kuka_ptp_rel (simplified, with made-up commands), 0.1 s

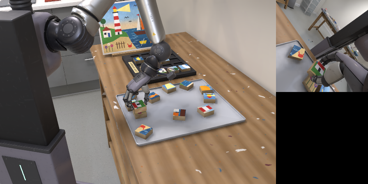R joints 137 24 -67 132 23 -49 136, 76 -357 72, 1 0 -100, -60 80 -1, 39, tips 13 13 105, 20 65 106, 5 65 105, -8 34 51. Torso joints 748. Base. Camera -721 -599 610, 83 25 -51, 26 -96 -5

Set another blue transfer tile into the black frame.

PTP_REL {A1 -0.70, A2 -3.57, A3 4.21, A4 -0.20, A5 -1.60, A6 0.86, A7 -1.15}
GRIP(24.6)
SET_thumb({thumb_x -1.1, thumb_y -2.4, thumb_z 1.1})
SET_index({index_x 0.0, index_y 1.0, index_z 0.0})
SET_middle({middle_x -0.1, middle_y 1.0, middle_z 1.0})
